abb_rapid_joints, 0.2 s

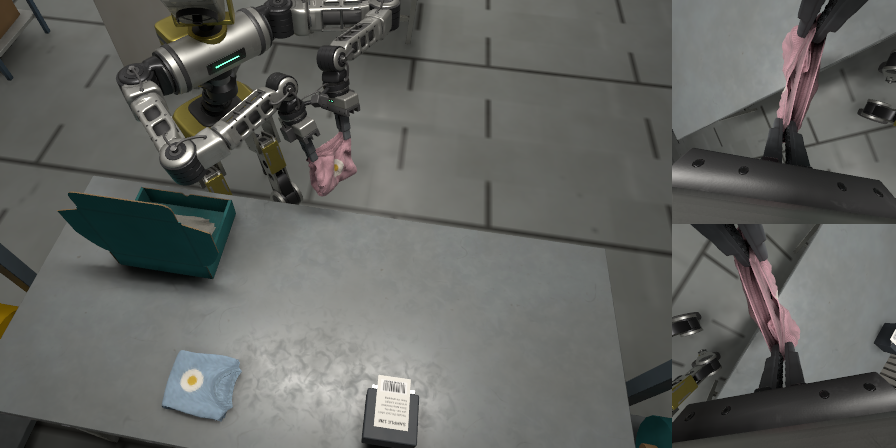R joints 90 12 -80 107 71 -96 4, 416 37 242, 37 9 -92, 93 -5 37, 5. L joints 93 52 -82 127 79 -86 -14, 415 154 243, 38 -10 -92, -93 -4 -37, 6. Torso joints 426. Base. Camera 1091 -450 1207, -41 35 -84, 65 76 0
T_ROB_R: MoveAbsJ [90.3,12.2,-79.9,107.2,70.9,-95.8,4.0], vmax, fine, tool0;
T_ROB_R: g_MoveTo 5.4;
T_ROB_L: MoveAbsJ [93.5,52.4,-81.7,127.3,78.6,-86.0,-14.1], vmax, fine, tool0;
T_ROB_L: g_MoveTo 6.1;
Set_torso [426.3];
Set_base [0.0,0.0,0.0];

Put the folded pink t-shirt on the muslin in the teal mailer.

T_ROB_R: MoveAbsJ [90.4,12.3,-79.9,107.3,70.9,-95.8,3.9], vmax, fine, tool0;
T_ROB_R: g_MoveTo 0.0;
T_ROB_L: MoveAbsJ [93.5,52.4,-81.7,127.3,78.6,-86.2,-13.9], vmax, fine, tool0;
T_ROB_L: g_MoveTo 5.6;
Set_base [-0.5,0.0,-0.6];
